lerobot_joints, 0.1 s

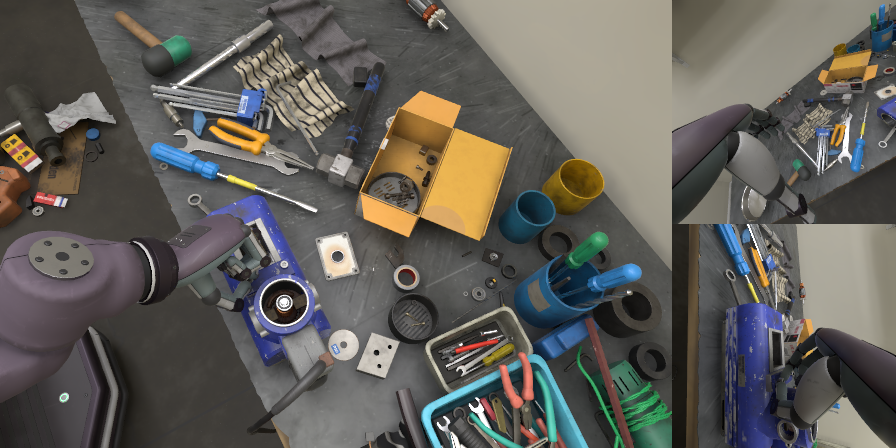R joints -7 14 -2 121 -113 14 50, 659 -204 103, 39 -43 -81, 76 65 1, 0, tips 17 32 120, 17 51 122, 7 37 66, -9 36 57, -23 35 52. L joints -20 11 6 81 -36 63 29, 611 174 333, 0 0 -100, -100 0 0, 114, tips 15 24 137, 21 -109 141, 4 -109 140, -13 -110 136, -28 -111 118. Torso joints 277. Camera 622 -392 690, 26 33 -91, 87 -49 7
{"right_j1.pos": -6.9, "right_j2.pos": 14.1, "right_j3.pos": -2.5, "right_j4.pos": 121.2, "right_j5.pos": -112.9, "right_j6.pos": 14.3, "right_j7.pos": 49.8, "right_grip.pos": 0, "right_thumb_x.pos": 17.1, "right_thumb_y.pos": 31.9, "right_thumb_z.pos": 119.9, "right_index_x.pos": 17.2, "right_index_y.pos": 50.7, "right_index_z.pos": 121.9, "right_middle_x.pos": 6.9, "right_middle_y.pos": 37.0, "right_middle_z.pos": 66.4, "right_ring_x.pos": -9.2, "right_ring_y.pos": 35.9, "right_ring_z.pos": 57.2, "right_little_x.pos": -22.5, "right_little_y.pos": 35.2, "right_little_z.pos": 52.1, "left_j1.pos": -20.5, "left_j2.pos": 11.2, "left_j3.pos": 6.0, "left_j4.pos": 81.3, "left_j5.pos": -36.2, "left_j6.pos": 63.3, "left_j7.pos": 28.9, "left_grip.pos": 100, "left_thumb_x.pos": 15.0, "left_thumb_y.pos": 24.4, "left_thumb_z.pos": 137.4, "left_index_x.pos": 21.0, "left_index_y.pos": -109.2, "left_index_z.pos": 140.6, "left_middle_x.pos": 4.0, "left_middle_y.pos": -109.3, "left_middle_z.pos": 140.5, "left_ring_x.pos": -12.5, "left_ring_y.pos": -110.0, "left_ring_z.pos": 135.9, "left_little_x.pos": -28.1, "left_little_y.pos": -111.1, "left_little_z.pos": 118.1, "t1.pos": 277.4}

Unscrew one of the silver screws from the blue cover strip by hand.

{"right_j1.pos": -3.4, "right_j2.pos": 13.0, "right_j3.pos": -3.0, "right_j4.pos": 120.9, "right_j5.pos": -118.4, "right_j6.pos": 3.8, "right_j7.pos": 46.5, "right_grip.pos": 0, "right_thumb_x.pos": 17.1, "right_thumb_y.pos": 31.9, "right_thumb_z.pos": 118.9, "right_index_x.pos": 17.2, "right_index_y.pos": 49.7, "right_index_z.pos": 121.9, "right_middle_x.pos": 6.9, "right_middle_y.pos": 37.1, "right_middle_z.pos": 66.4, "right_ring_x.pos": -9.2, "right_ring_y.pos": 36.0, "right_ring_z.pos": 57.1, "right_little_x.pos": -22.5, "right_little_y.pos": 35.2, "right_little_z.pos": 52.0, "left_j1.pos": -20.5, "left_j2.pos": 11.2, "left_j3.pos": 6.0, "left_j4.pos": 81.3, "left_j5.pos": -36.2, "left_j6.pos": 63.4, "left_j7.pos": 28.9, "left_grip.pos": 100, "left_thumb_x.pos": 15.0, "left_thumb_y.pos": 24.4, "left_thumb_z.pos": 137.4, "left_index_x.pos": 21.1, "left_index_y.pos": -109.2, "left_index_z.pos": 140.6, "left_middle_x.pos": 4.0, "left_middle_y.pos": -109.3, "left_middle_z.pos": 140.5, "left_ring_x.pos": -12.5, "left_ring_y.pos": -110.0, "left_ring_z.pos": 135.9, "left_little_x.pos": -28.1, "left_little_y.pos": -111.1, "left_little_z.pos": 118.1, "t1.pos": 277.2}
